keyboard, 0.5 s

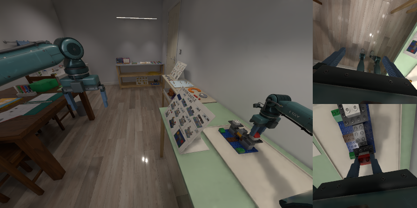R 558 440 422, 0 100 1, 99 0 12, 31. L -274 225 371, 0 100 0, 98 0 19, 110. Base. Camera 570, 0 51 86, 100 0 0

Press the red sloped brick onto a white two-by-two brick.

R> r1 z15
